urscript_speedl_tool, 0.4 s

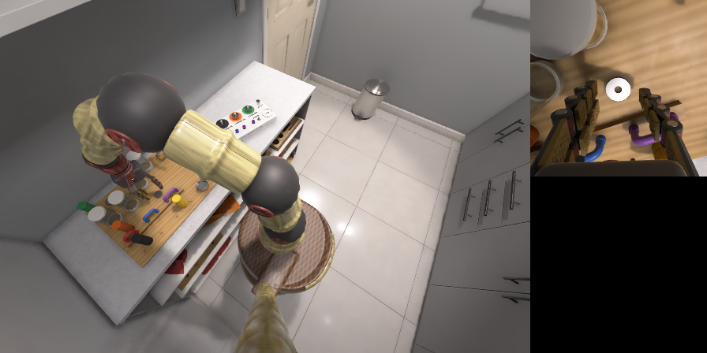R -482 736 306, 0 100 1, 79 0 61, 52. Base. Camera 799, 0 89 45, 100 0 0

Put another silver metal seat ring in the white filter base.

speedl(in_tool([-0.001, 0.000, 0.056, 0.00, 0.00, 0.00]), a=5)
rq_move(154)
set_base([0.000, 0.000, 0.000])
